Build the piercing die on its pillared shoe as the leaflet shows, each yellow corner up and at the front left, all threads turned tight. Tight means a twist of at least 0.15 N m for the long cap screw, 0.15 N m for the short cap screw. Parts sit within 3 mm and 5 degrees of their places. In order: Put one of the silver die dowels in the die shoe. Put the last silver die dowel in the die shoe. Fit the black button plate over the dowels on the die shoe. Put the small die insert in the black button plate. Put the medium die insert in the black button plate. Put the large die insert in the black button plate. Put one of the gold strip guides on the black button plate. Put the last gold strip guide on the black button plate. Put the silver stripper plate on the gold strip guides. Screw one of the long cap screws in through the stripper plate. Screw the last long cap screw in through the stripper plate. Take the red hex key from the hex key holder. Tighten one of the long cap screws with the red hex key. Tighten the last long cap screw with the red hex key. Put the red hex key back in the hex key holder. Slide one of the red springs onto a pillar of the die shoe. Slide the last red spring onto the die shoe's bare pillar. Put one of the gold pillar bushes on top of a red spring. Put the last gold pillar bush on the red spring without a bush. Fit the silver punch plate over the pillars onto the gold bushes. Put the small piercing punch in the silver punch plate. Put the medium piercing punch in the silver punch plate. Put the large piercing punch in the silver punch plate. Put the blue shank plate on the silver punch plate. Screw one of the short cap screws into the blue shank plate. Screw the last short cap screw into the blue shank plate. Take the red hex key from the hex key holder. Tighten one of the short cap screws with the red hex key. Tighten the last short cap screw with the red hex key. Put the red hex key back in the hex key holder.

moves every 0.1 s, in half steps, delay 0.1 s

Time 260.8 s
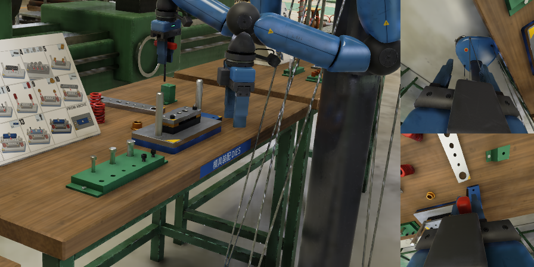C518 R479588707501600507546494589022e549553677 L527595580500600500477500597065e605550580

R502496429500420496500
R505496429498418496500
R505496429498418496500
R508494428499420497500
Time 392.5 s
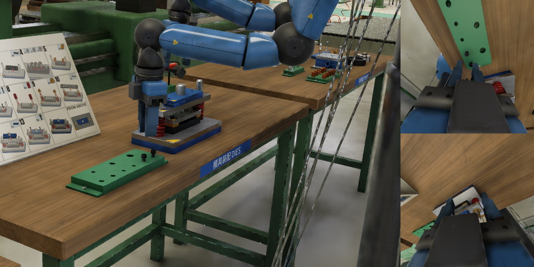C518 R487587696497600500576502565065e567546690 L476609588501600500445500584025e556548583

R487496581505430503500 L496538495499482502500
R489496575506434501500 L499526497
R489498566504442500500 L500514500
R490496552503454502500 L500504500500500500500
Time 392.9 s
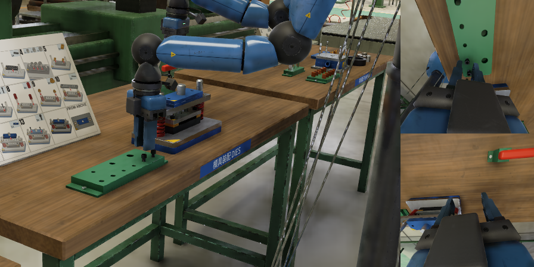C518 R485587713496600501534501594065e564545696 L475617587500600500434500575025e554548583

R494498538502466501500 L500500500
R497498524503480499500
R498498511503490499500
hold
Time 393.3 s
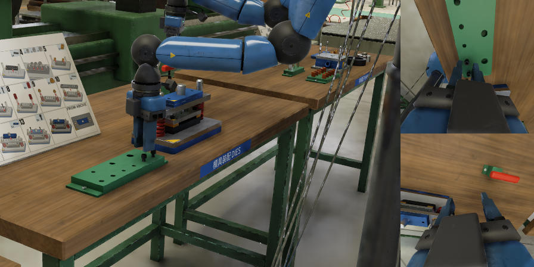C518 R483586720495600501513500599065e562543699 L475617587500600500434500575025e554548583

hold
L501512498502500501500
L501526498
L501526498
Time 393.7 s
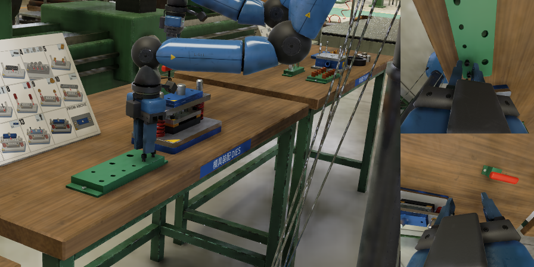C518 R483586720495600501511499599065e562543699 L475619586500600500434500575025e554548583

L500518500
L500508500
hold
hold
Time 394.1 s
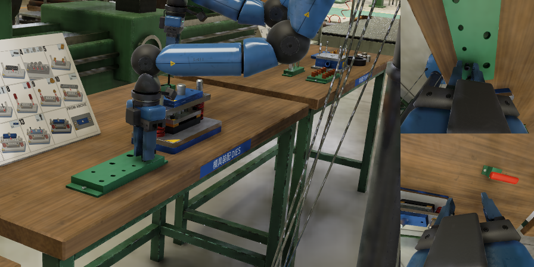C518 R483586720495600502511499599065e562543699 L475622586500600500434500575025e553547583

L500500500500500500475
L500500500
hold
hold
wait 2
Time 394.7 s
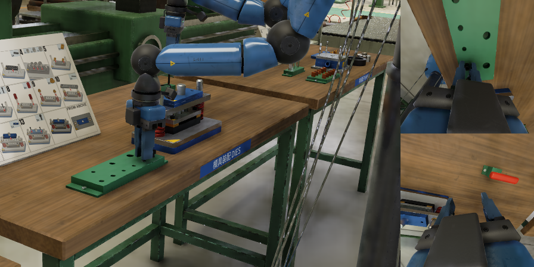C518 R483586720495600501511499599065e562543699 L475622586500600500434500575012e553547583

hold
hold
L500474500
L502446501500498500500
L504430509500494500500
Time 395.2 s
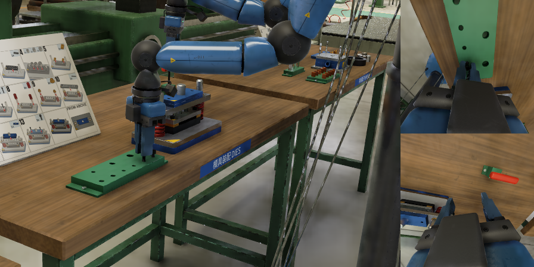C518 R483586720495600502511499599065e562543699 L475618586500600500434499575012e554548583

L505424519500486500500
L509428536498468499500
L514438550499452497500
L516444563501440498500
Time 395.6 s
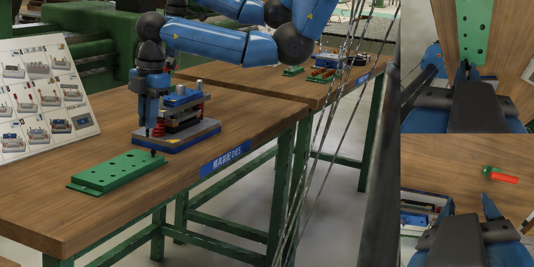C518 R483586720495600502511499599065e562543699 L476604591499600500425499566012e556548584

L519448569500434500500
L518452571500434500500
L518456571500434500500
L518458571502434501500
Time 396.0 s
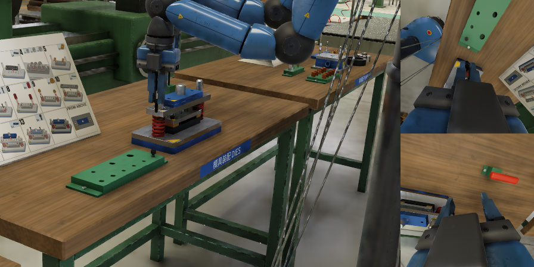C518 R483586720495600502511499599065e562543699 L480593605499600499403500524012e557548588

L518460571503434499500
L515466574503432499500
L514472575500432500500
L513484573500434500500
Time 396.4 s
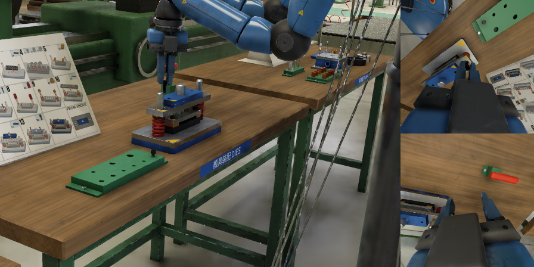C518 R483586720495600502511499599065e562543699 L484584624499600500406499467012e555548593

L511498569503438499500
L508512558503448499500
L507524544501462498500
R500500500 L503528527500478500500
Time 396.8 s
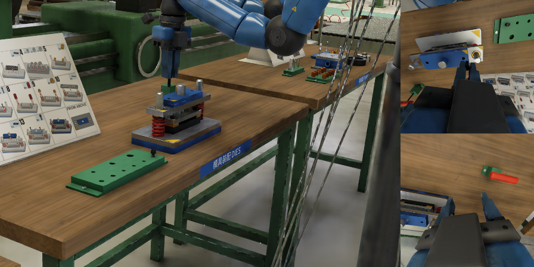C518 R483586720495600502511499599065e562543699 L486584637500600500428500431012e554546599

L502528513
L501522505500498500500
L500512500
hold
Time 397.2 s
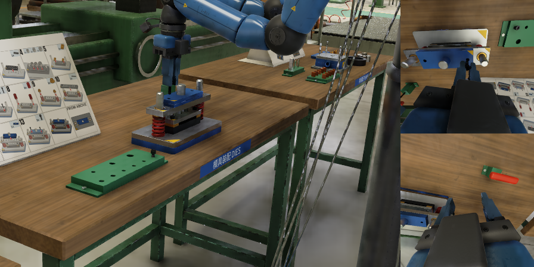C518 R483586720495600502511499599065e562543699 L486590640500600500433500426012e554546600

L500502500
hold
hold
hold
L499508497502500501500
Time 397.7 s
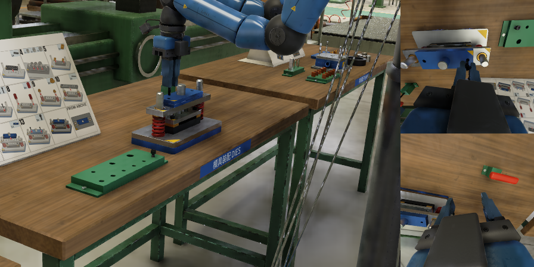C518 R483586720495600501511499599065e562543699 L486590640500600500433500426012e554546600

L499518497
L498522499
L500522500
L502524501
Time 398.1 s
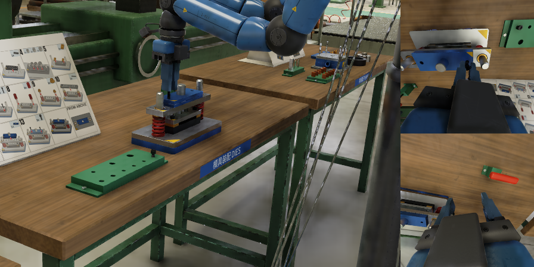C518 R483586720495600502511499599065e562543699 L486594640500600501433500426012e554546600

L502522501
L500512500
L500504500
hold
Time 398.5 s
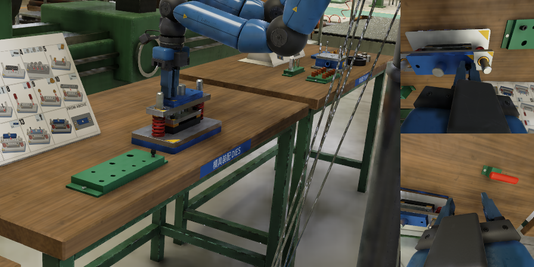C518 R483586720495600502511499599065e562543699 L486597640500600500433500426012e555546600

hold
L500504500500550500500
L500504500500600500500
L500504500500616500500
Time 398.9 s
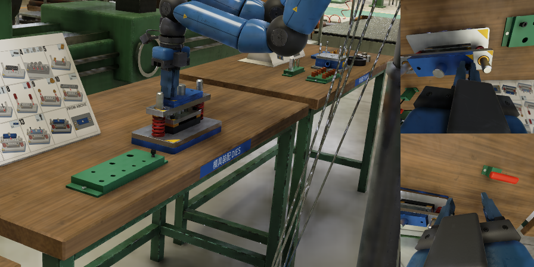C518 R483586720495600502511499599065e562543699 L486597640500600500422500437012e554546600

L500504500500618500500
L500504500500618500500
L502502501500618500500
L502502501500618500500
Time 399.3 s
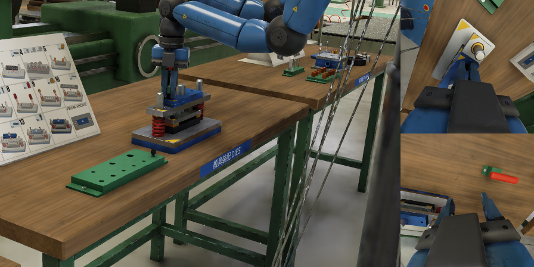C518 R483586720495600502511499599065e562543699 L486598640500600500402500520012e554546600

L502502501500620500500
L502502501500620500500
L502502501500618500500
L502502501500618500500
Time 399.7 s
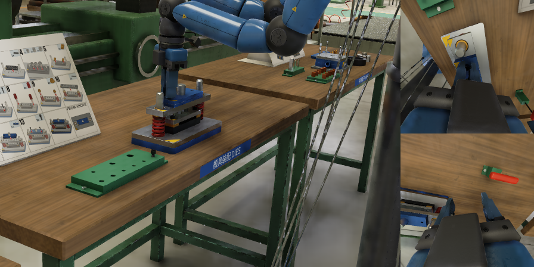C518 R483586720495600502511499599065e562543699 L486598640500600500455500589012e554546600

L502502501500620500500
L502502501500620500500
L502502501500618500500
L502502501500618500500
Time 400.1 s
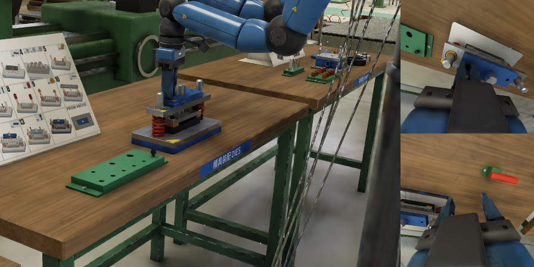C518 R483586720495600502511499599065e562543699 L486598640500600500542500591012e554546600

L503502499500618500500
L503502499500620500500
L503502499500620500500
L501502498500618500500
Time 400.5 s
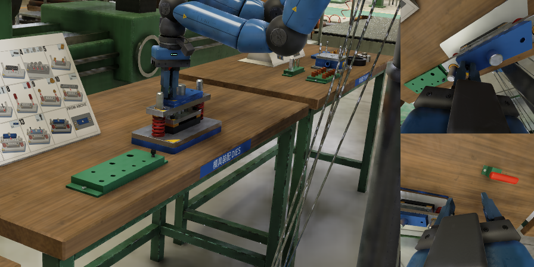C518 R483586720495600502511499599065e562543699 L486598640500600500594500535012e554546600

L501502498500618500500
L501500498500618500500
L500500500500620500500
L500500500500618500500
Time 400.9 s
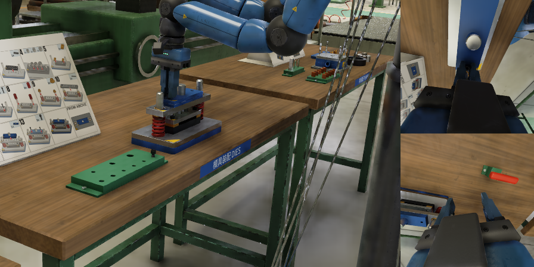C518 R483586720495600501511499599065e562543699 L486598640500600500580500439012e554546600

L500500500501616503500
L500500500502618501500
L500500500500610500510
L500500500500568500508
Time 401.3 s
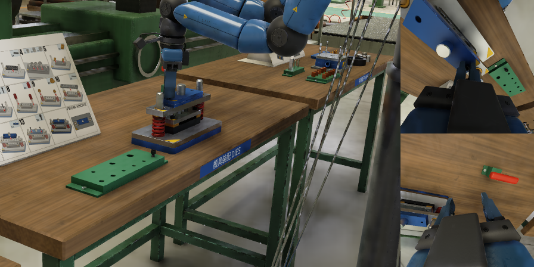C518 R483586720495600502511499599065e562543699 L486598640500600500502500400012e555546600

hold
hold
L500500500500492500500
L500500500500450500500
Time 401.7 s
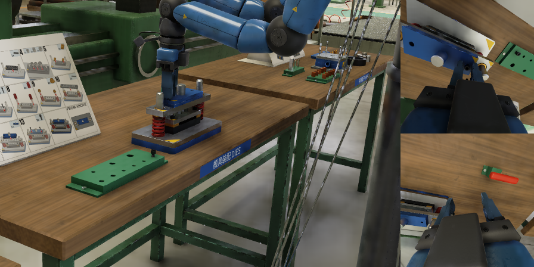C518 R483586720495600501511499599065e562543699 L486598640500600500472500404021e554546600

L500498500500406500500
L500498500500386500500
L500498500500384500500
L500500500500384500500
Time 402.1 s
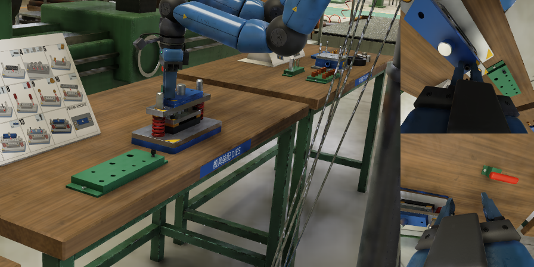C518 R483586720495600501511499599065e562543699 L486598640500600500531500405020e554546600

L500500500500382500500
L501500498500382500500
L503498499500382500500
L502498501500382500500
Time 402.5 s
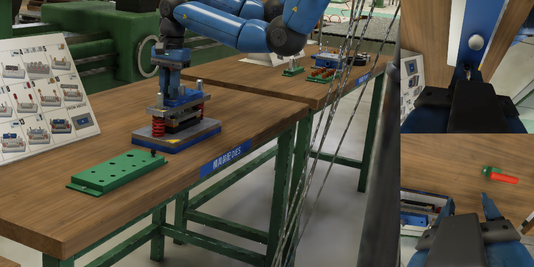C518 R483586720495600501511499599065e562543699 L486598640499600500593501464020e555546600

L500500500501382498500
L500500500501384498500
L500500500500384500500
L500500500500382500500
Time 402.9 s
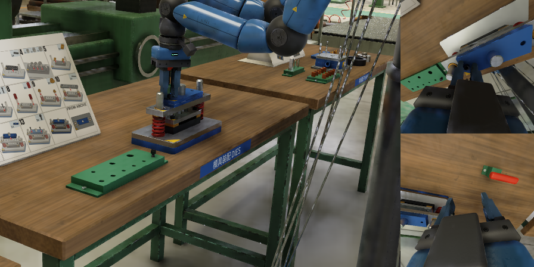C518 R483586720495600501511499599065e562543699 L486598640500600500586500551020e554546600

L500500500500382500500
L500498500501382498500
L500498500501382498500
L500500500500384500500
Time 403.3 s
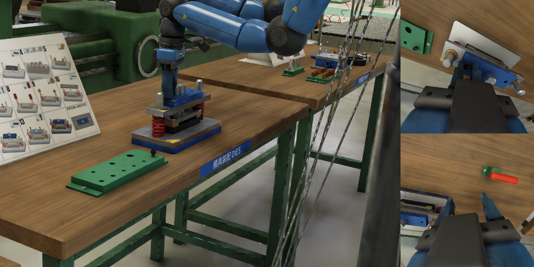C518 R483586720495600501511499599065e562543699 L486598640500600500514500599020e554546600

L500500500500384500500
L503500499500382500500
L501500498500382500500
L500500500500382500500
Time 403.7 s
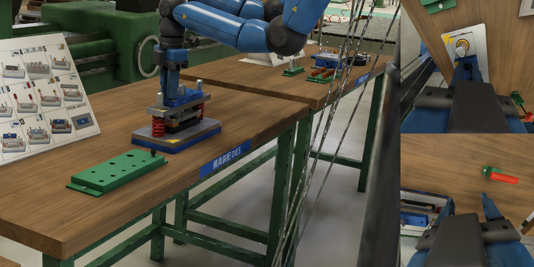C518 R483586720495600501511499599065e562543699 L486598640500600500431500573020e554546600

L500498500500382500500
L500498500500384500500
L500500500500384500500
L500500500500382500500
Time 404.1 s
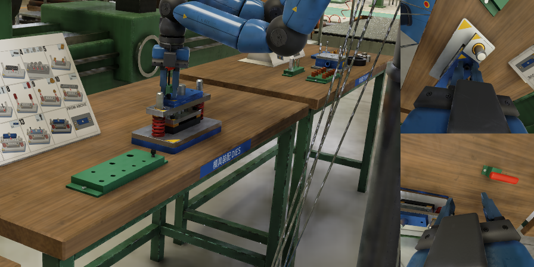C518 R483586720495600501511499599065e562543699 L486598640500600500400500492020e554546600

L502500501500390500500
L502498501500432500500
hold
hold
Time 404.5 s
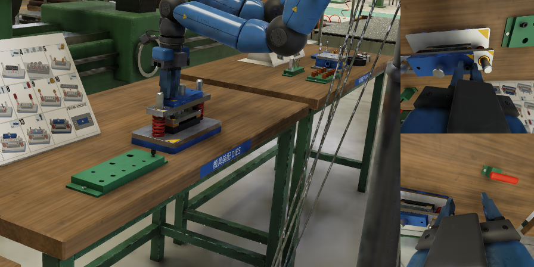C518 R483586720495600501511499599065e562543699 L486598640500600500432500427020e554546600

L500500500500500500500
hold
L500500500500500500480
hold
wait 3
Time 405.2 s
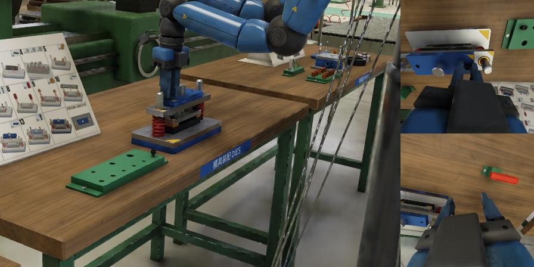C518 R483586720495600501511499599065e562543699 L486598641500600500433500426019e554546600

hold
L502500501500508500500
L502500501500550500500
L500500500500594500500
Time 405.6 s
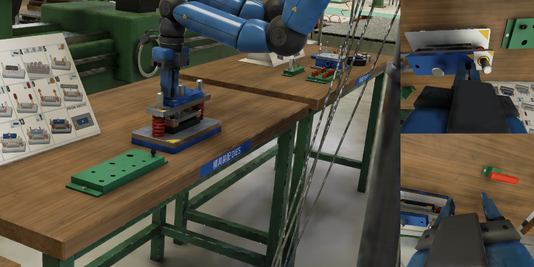C518 R483586720495600502511499599065e562543699 L486598640500600500431500427012e554546600

L500500500500614500500
L500500500500618500500
L500500500500618500500
L500500500500616500500
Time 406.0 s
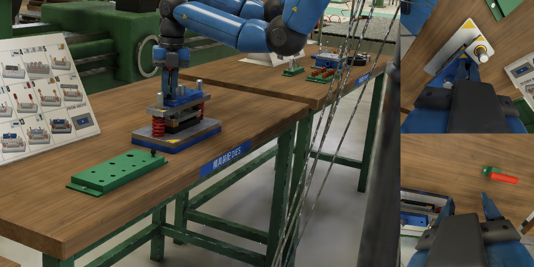C518 R483586720495600501511499599065e562543699 L486598640500600500400500499012e554546600

L500500500500616500500
L500500500500618500500
L500500500500618500500
L500500500500616500500
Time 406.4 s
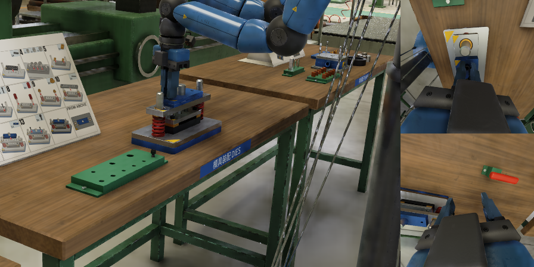C518 R483586720495600502511499599065e562543699 L486598640500600500437500577012e554546600

L500500500500618500500
L500500500500618500500
L500500500500618500500
L500500500500618500500
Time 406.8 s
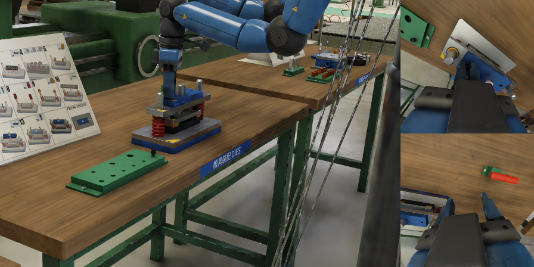C518 R483586720495600502511499599065e562543699 L486598640500600500510500600012e554546600

L500500500500616500500
L500500500500616500500
L500500500500618500500
L500500500500618500500
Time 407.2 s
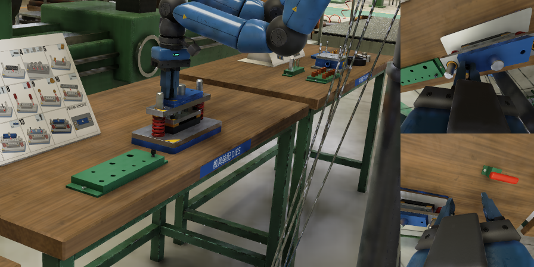C518 R483586720495600502511499599065e562543699 L486598640500600500584500555012e554546600

L502500501500616500500
L502500501500618500500
L502500501500618500500
L502500501500618500500
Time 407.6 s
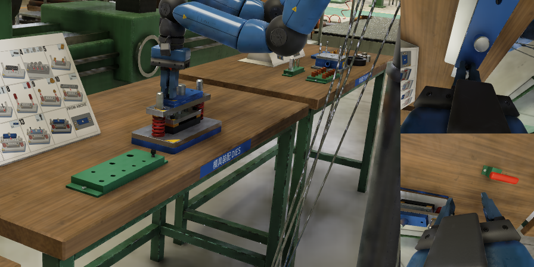C518 R483586720495600502511499599065e562543699 L486598640500600500591500458012e554546600

L502500501500618500500
L502500501500616500500
L502500501502616501500
L502500501502610501510
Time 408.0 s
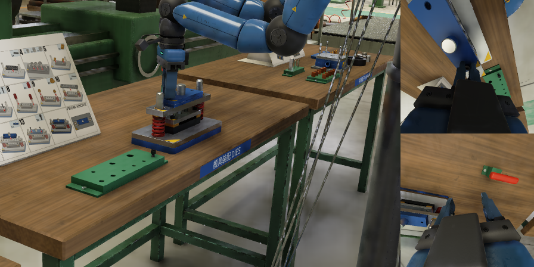C518 R483586720495600502511499599065e562543699 L486598640500600500524500403012e554546600

L502500501500568500507
L502500501500524500500
hold
L500498500500490500500
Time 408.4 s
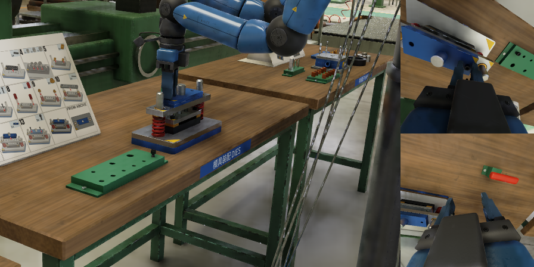C518 R483586720495600502511499599065e562543699 L486598640500600500472500404022e555546600

L498498499500448500500
L499500497500406500500
L501500498500386500500
L502498501500384500500
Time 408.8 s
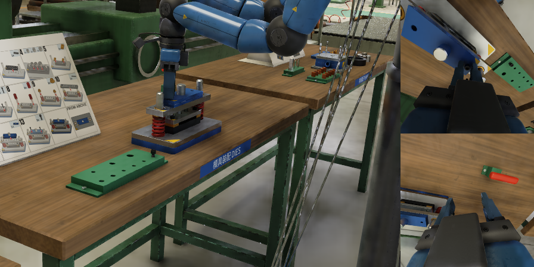C518 R483586720495600501511499599065e562543699 L486598640500600500509500400019e555546600

L502498501500384500500
L500500500500382500500
L500500500500382500500
L500500500500382500500
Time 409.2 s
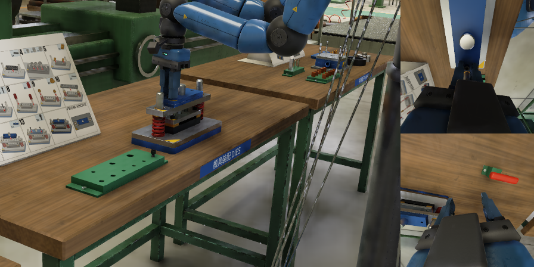C518 R483586720495600501511499599065e562543699 L486598640500600500583500445019e555546600

L500500500500382500500
L500500500501384498500
L500498500501384498500
L501498498500382500500
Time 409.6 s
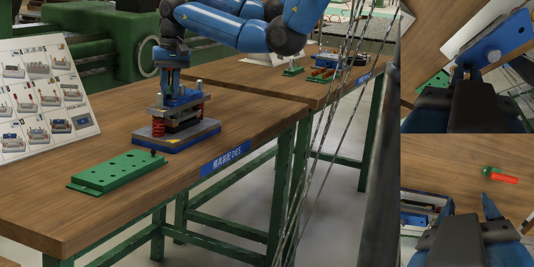C518 R483586720495600501511499599065e562543699 L486598640500600500595500530019e554546600

L500500500500382500500
L500500500500382500500
L500498500500384500500
L502500501500382500500
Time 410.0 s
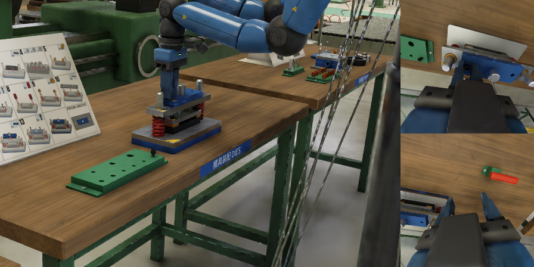C518 R483586720495600501511499599065e562543699 L486598640500600500535500593019e554546600

L502500501500382500500
L501500498500382500500
L500498500500384500500
L500498500500384500500
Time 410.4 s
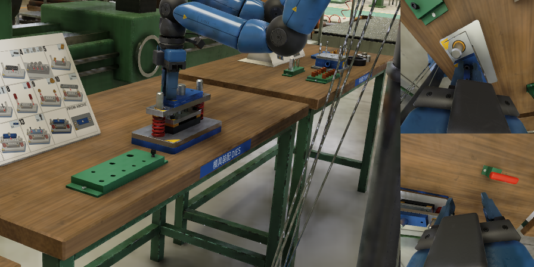C518 R483586720495600501511499599065e562543699 L486598640500600500449500586019e554546600

L500500500500382500500
L500500500502382501500
L500500500502382501500
L501500498500382500500
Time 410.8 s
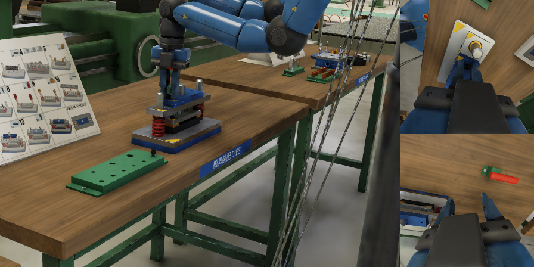C518 R483586720495600501511499599065e562543699 L486598641500600500401500514019e554546600

L501500498500384500500
L500498500500392500500
L500498500500432500500
L500500500500476500500
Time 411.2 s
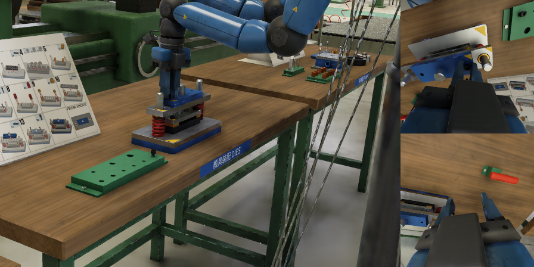C518 R483586720495600501511499599065e562543699 L486598640500600500425500434019e555546600

hold
hold
L502498501500500500481
hold
L500500500
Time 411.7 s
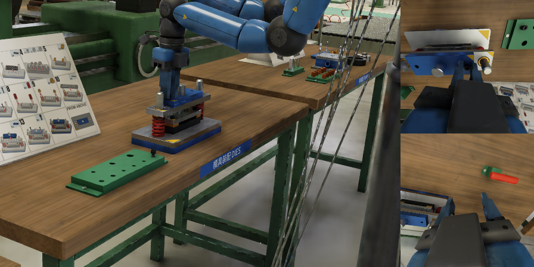C518 R483586720495600501511499599065e562543699 L486598640500600500433500426019e555546600

hold
hold
hold
L500498500500508500500
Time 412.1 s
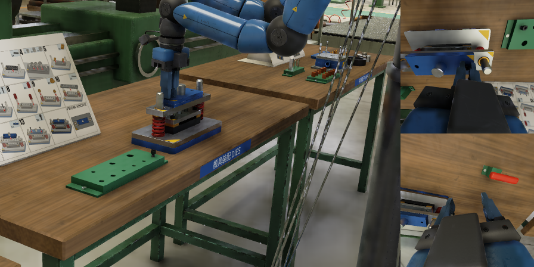C518 R483586720495600502511499599065e562543699 L486598640500600500433500426012e554546600

L500498500500550500500
L500498500500594500500
L500498500500614500500
L502498501500618500500
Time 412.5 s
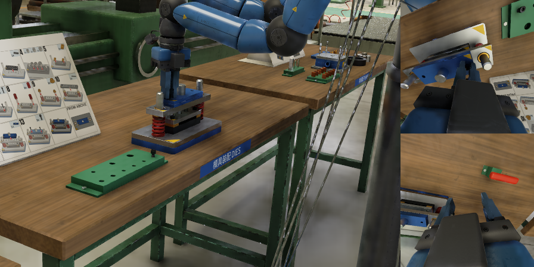C518 R483586720495600501511499599065e562543699 L486598640500600500411500455012e554546600

L502498501500616500500
L502498501500616500500
L500498500500618500500
L500498500500618500500
